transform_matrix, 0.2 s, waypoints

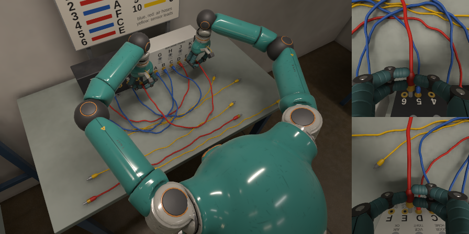R 582 -219 114, 6 0 -100, -4 100 0, 6, tips 0 -13 129, 12 9 131, -12 10 131. L 583 59 114, 6 0 -100, 6 100 0, 6, tips 0 13 130, 12 -9 131, -12 -11 131. Base. Camera -28 301 850, 46 -31 -83, -53 -85 3
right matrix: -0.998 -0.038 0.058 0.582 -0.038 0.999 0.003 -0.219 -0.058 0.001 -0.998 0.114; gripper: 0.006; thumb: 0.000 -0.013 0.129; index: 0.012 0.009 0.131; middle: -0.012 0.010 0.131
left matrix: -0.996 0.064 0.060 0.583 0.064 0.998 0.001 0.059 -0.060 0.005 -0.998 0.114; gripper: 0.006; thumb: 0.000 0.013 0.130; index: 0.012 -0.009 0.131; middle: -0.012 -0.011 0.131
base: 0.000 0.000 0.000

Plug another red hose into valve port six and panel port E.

right matrix: -0.998 -0.034 0.061 0.582 -0.033 0.999 0.004 -0.219 -0.061 0.002 -0.998 0.114; gripper: 0.000; thumb: 0.000 -0.002 0.122; index: 0.012 -0.001 0.126; middle: -0.012 0.001 0.126
left matrix: -0.996 0.058 0.062 0.583 0.059 0.998 0.001 0.058 -0.062 0.005 -0.998 0.113; gripper: 0.000; thumb: 0.000 0.003 0.123; index: 0.012 -0.002 0.127; middle: -0.012 -0.002 0.127
base: 0.018 -0.022 0.003
